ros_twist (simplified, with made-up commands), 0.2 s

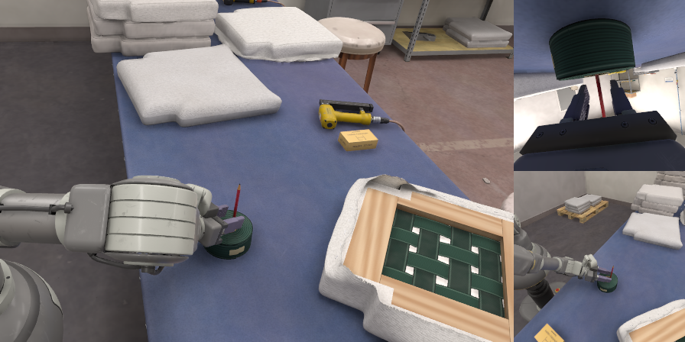R 530 -165 77, 92 -5 -38, 6 100 0, 40. Camera -83 -623 799, 67 44 -61, 61 -78 11

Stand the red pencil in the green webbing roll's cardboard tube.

twist: {linear: {x: -0.083, y: 0.005, z: 0.010}, angular: {x: 0.00, y: 0.00, z: 0.00}}
gripper: {position: 0.061}
